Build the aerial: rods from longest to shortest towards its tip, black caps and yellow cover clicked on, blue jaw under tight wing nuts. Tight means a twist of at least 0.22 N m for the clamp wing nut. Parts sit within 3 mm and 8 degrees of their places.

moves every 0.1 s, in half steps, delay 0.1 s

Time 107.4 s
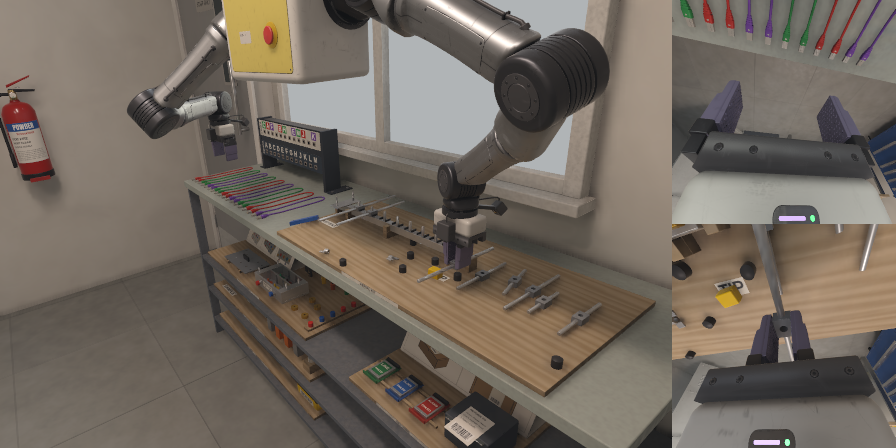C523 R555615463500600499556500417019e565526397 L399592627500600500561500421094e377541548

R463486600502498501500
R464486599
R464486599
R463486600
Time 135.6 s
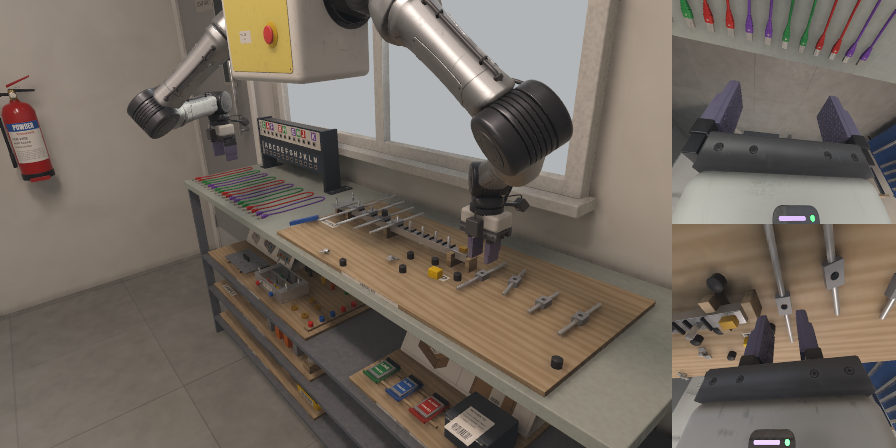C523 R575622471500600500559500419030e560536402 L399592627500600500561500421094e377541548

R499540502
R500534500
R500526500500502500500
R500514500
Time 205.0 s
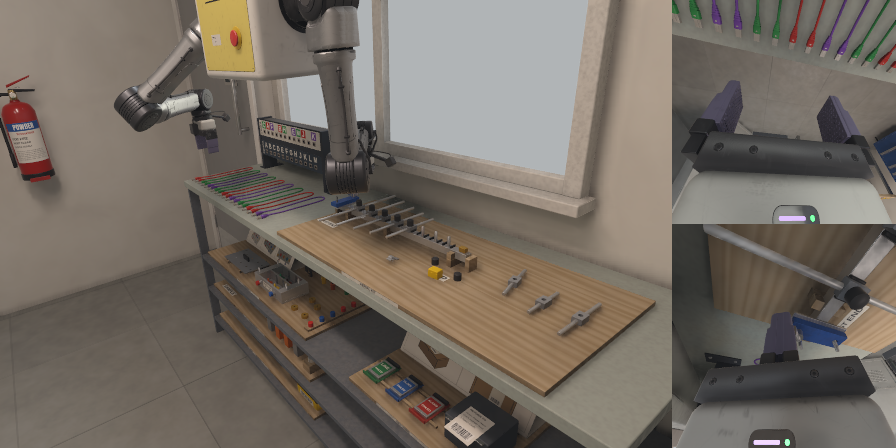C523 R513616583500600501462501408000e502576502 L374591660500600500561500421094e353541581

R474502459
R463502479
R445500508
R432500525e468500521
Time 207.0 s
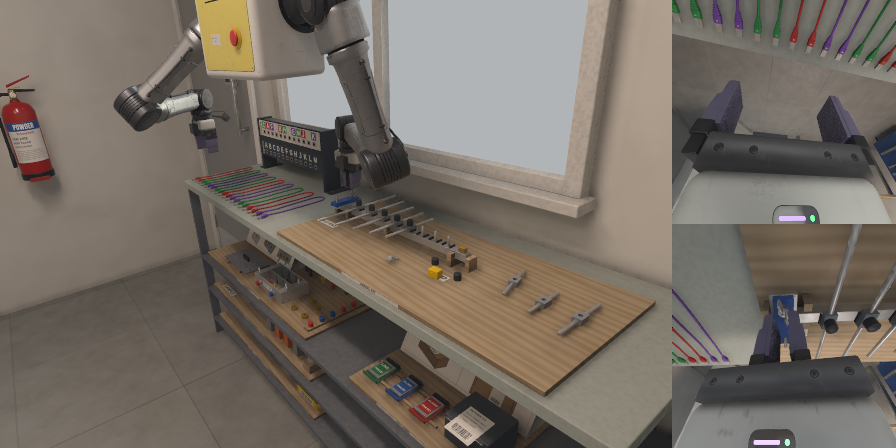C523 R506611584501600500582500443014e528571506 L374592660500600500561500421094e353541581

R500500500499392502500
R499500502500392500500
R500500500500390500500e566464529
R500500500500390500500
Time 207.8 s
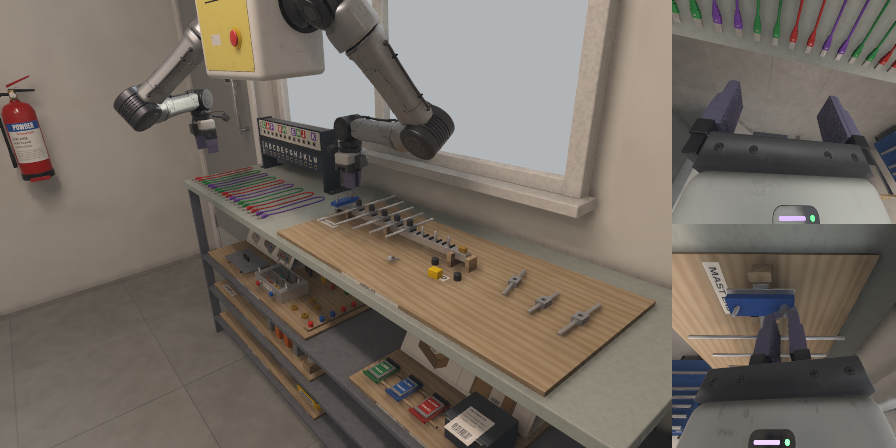C523 R506611584500600500552500586014e553556518 L374592660500600500561500421094e353541581

R500498500500390500500
R500500500499390502500
R500500500499392502500
R499500502500392500500
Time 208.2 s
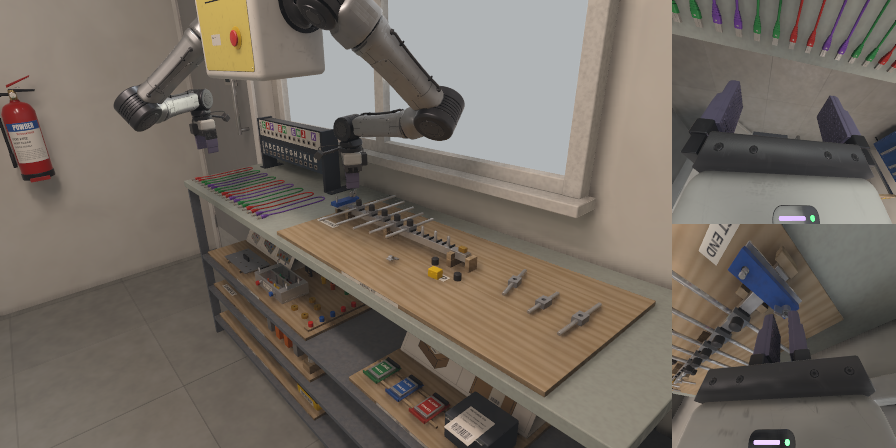C523 R506611584500600500473500596014e561546527 L374592660500600500561500421094e353541581

R499498502500390500500
R500498500500398500500
R500500500500436500500
R500500500
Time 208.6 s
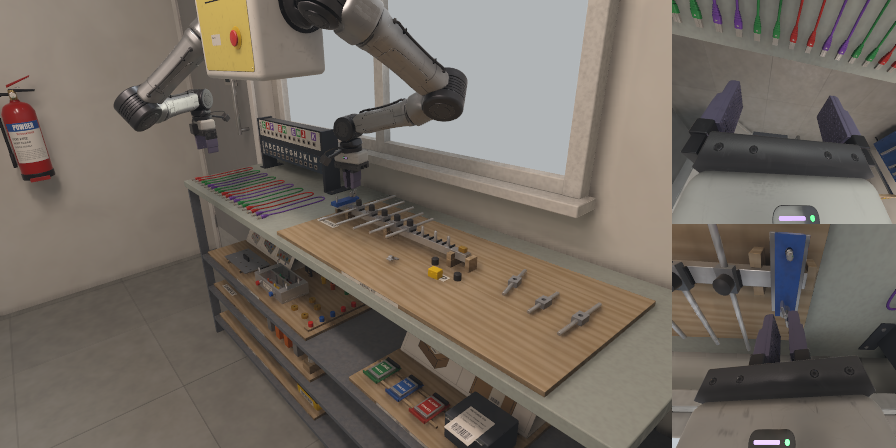C523 R506611584501600500418500558014e565538535 L374592660500600500561500421094e353541581

R500500500499496502500
hold
hold
R499508502500504500500
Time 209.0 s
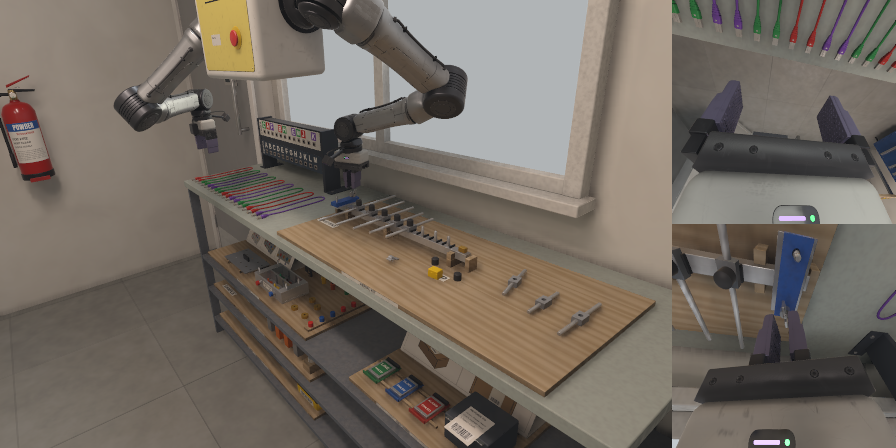C523 R506611584500600500417500556014e565538535 L374592660500600500561500421094e353541581

R499518502500508500500
R499522502
R499520502
R500514500
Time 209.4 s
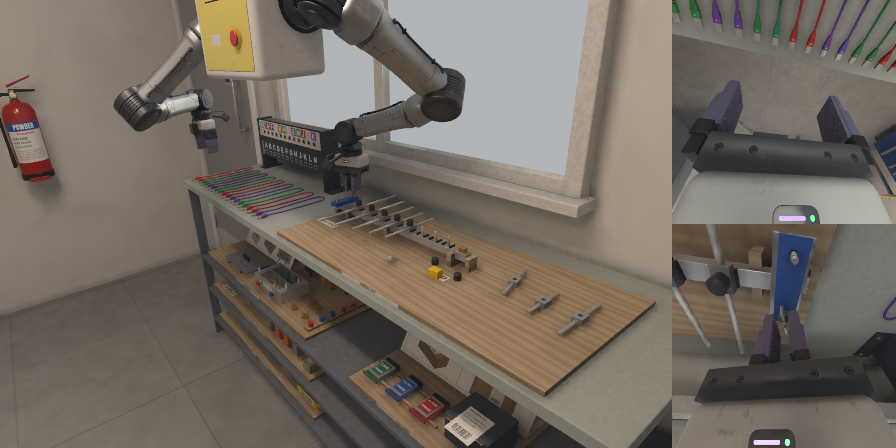C523 R506615585500600500419500559014e564540534 L374592660500600500561500421094e353541581

R500510500501508498500
R500504500501548498500
R500502500500592500500
R498500499500612500500
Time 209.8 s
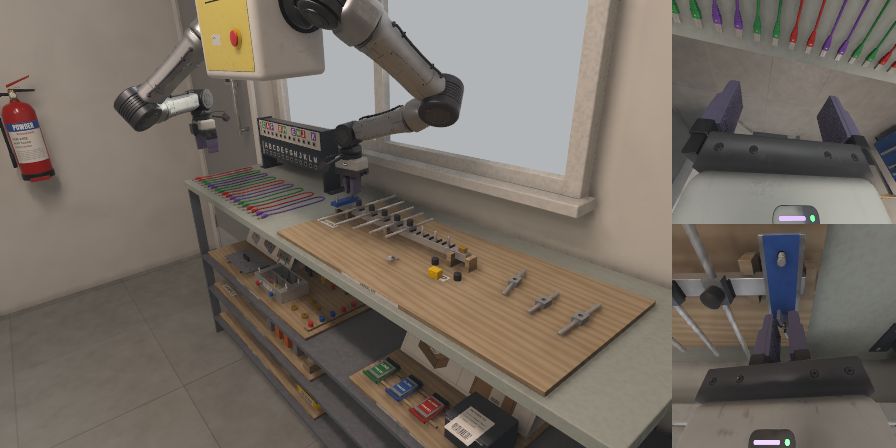C523 R506616585500600500444500583014e561545530 L374592660500600500561500421094e353541581

R500500500500616500500e475542457
R500500500502616501500
R500500500500616500500
R500500500500616500500
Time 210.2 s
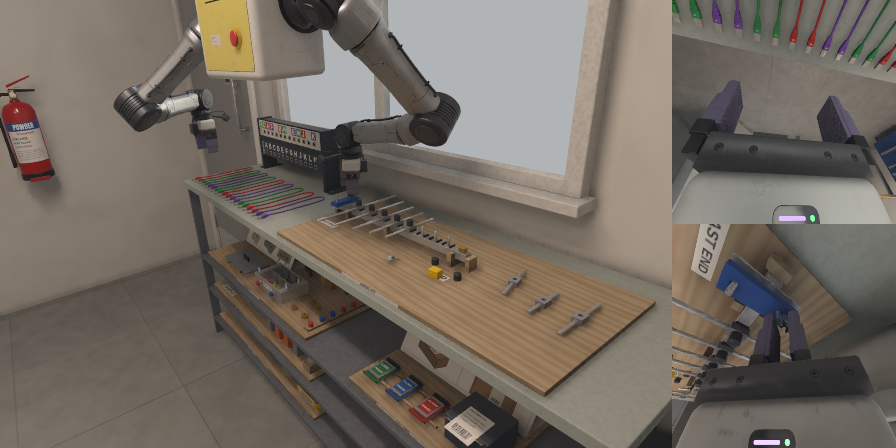C523 R506616585500600500527500596014e555554521 L374592660500600500561500421094e353541581

R500502500500618500500
R500502500500616500500
R500502500500616500500
R499500502500616500500
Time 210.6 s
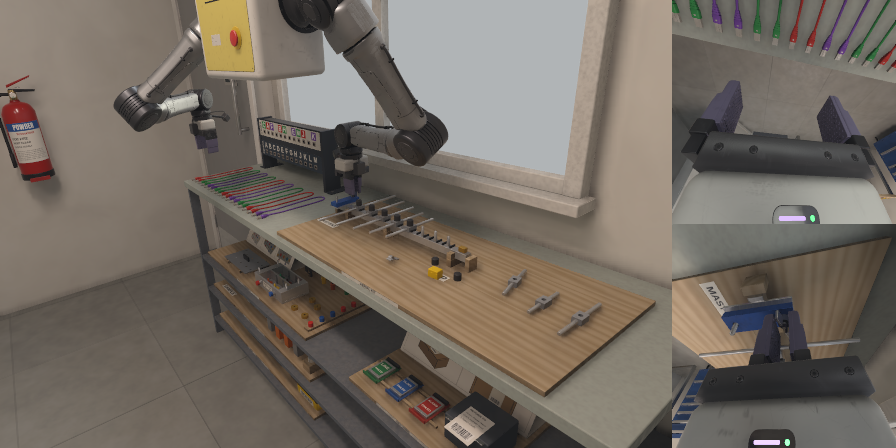C523 R506616585500600500591500542014e544563512 L374592660500600500561500421094e353541581

R499500502500618500500
R499500502500616500500e437532474
R500500500500616500500
R500500500500616500500
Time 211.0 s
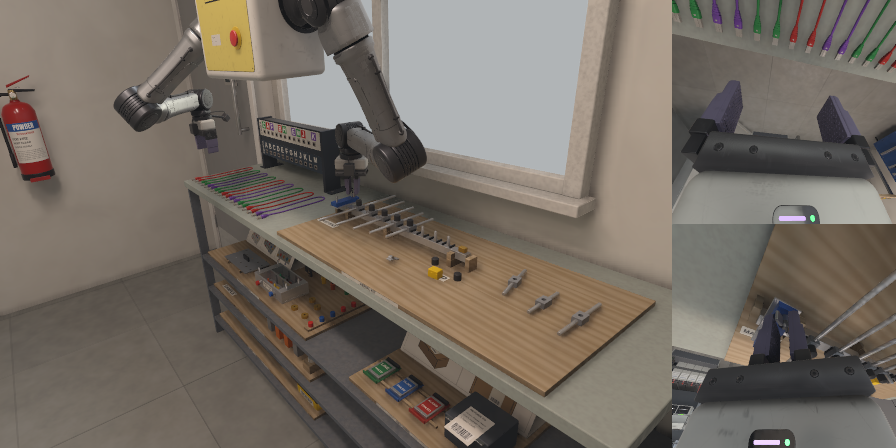C523 R506616585500600500590500457014e530571507 L374592660500600500561500421094e353541581

R500500500500616500500
R500500500500616500500e420520486
R500500500501608498500
R500500500501568498500
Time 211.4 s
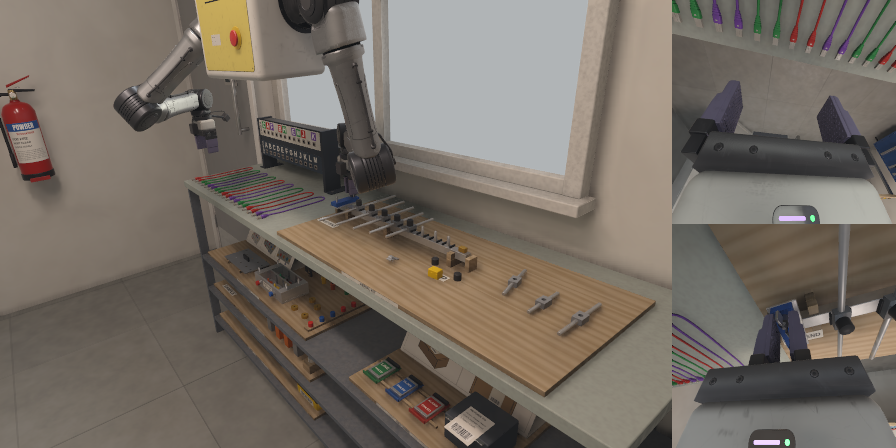C523 R506616585500600500528500404014e513575503 L374592660500600500561500421094e353541581

R498500499500526500500
R500500500
hold
R500498500500490500500
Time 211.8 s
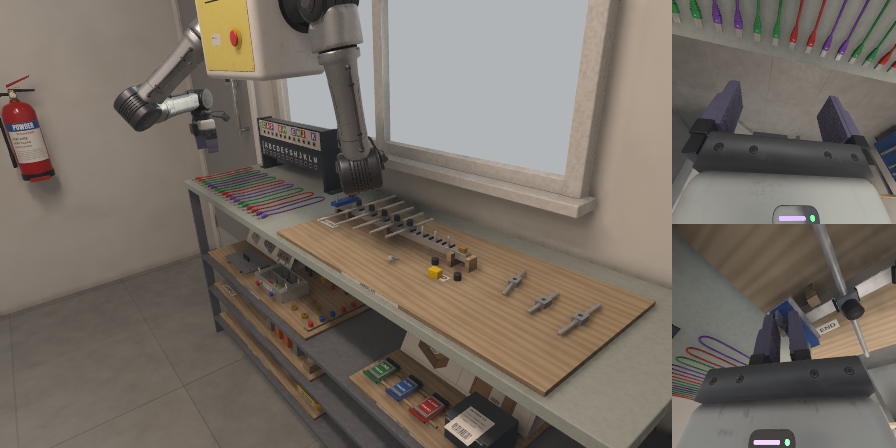C523 R506616585500600500517500401014e510576503 L374592660500600500561500421094e353541581

R500490500500450500500
R502482501500408500500e577486509
R503486500500386500500e593478514
R502494501500380500500
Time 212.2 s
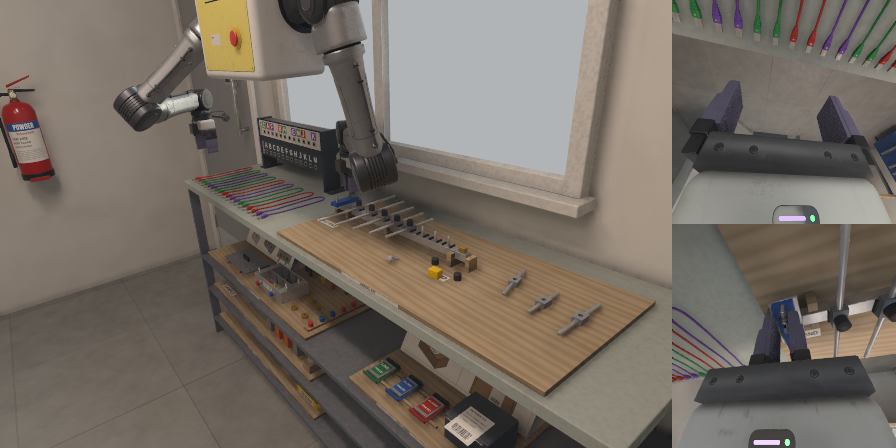C523 R506614585500600500567500426014e523573505 L374592660500600500561500421094e353541581

R497500500500380500500
R500500500499380502500
R501500498499380502500
R502500501500382500500
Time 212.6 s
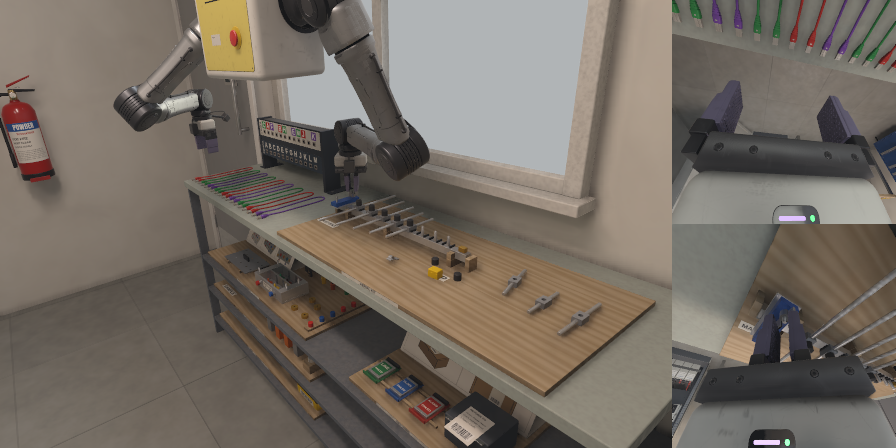C523 R506614585500600500600500507014e539566510 L374592660500600500561500421094e353541581

R500500500500382500500
R500500500499380502500
R500498500499380502500e558454540
R500498500500382500500
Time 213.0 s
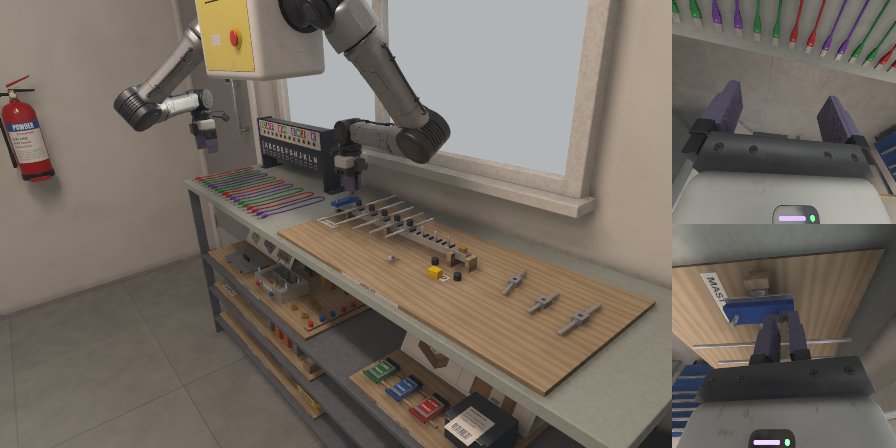C523 R506614585500600500557500582014e552557518 L374592660500600500561500421094e353541581

R500500500500382500500
R500500500500380500500
R500500500500380500500
R500500500499388502500
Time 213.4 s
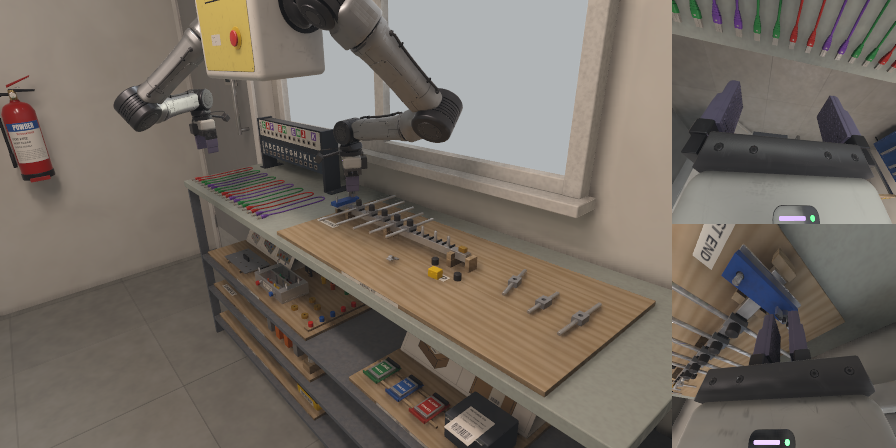C523 R506614585501600500472500596014e560547527 L374592660500600500561500421094e353541581

R500510500499430502500
R500518500500484500500
R498514499500544500500
R499506502500590500500
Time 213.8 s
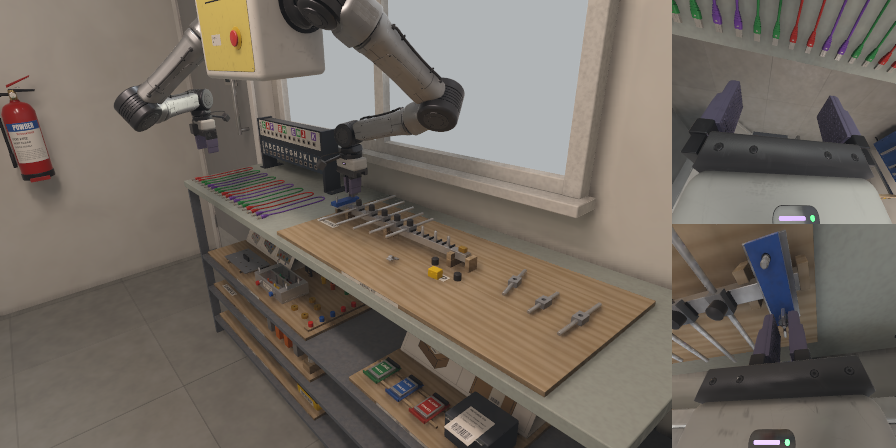C523 R506616585500600500456500590014e561546529 L374592660500600500561500421094e353541581

R500502500500612500500
R500500500500616500500
R500500500500616500500
R500500500500616500500
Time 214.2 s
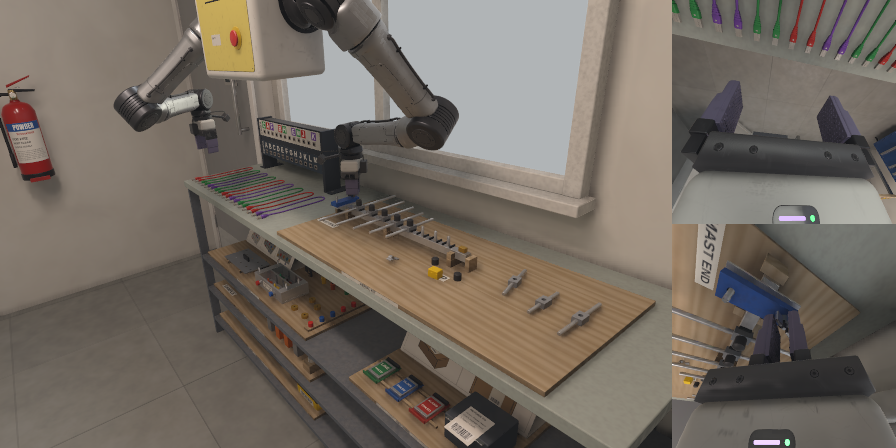C523 R506616585500600500538500592014e553556519 L374592660500600500561500421094e353541581

R500500500500614500500
R500500500500614500500e452536467
R500500500500614500500
R499500502500616500500
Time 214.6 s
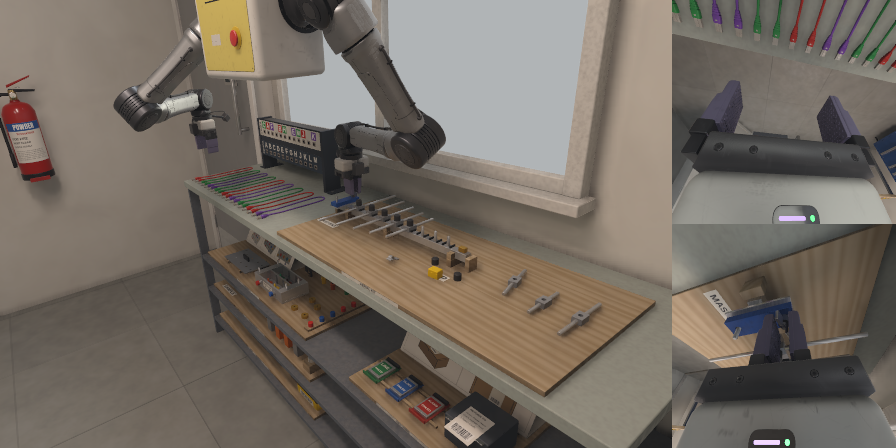C523 R506616585500600500595500532014e542564512 L374592660500600500561500421094e353541581

R499500502500616500500
R499500502500614500500
R500500500500614500500
R500500500500616500500e429524480
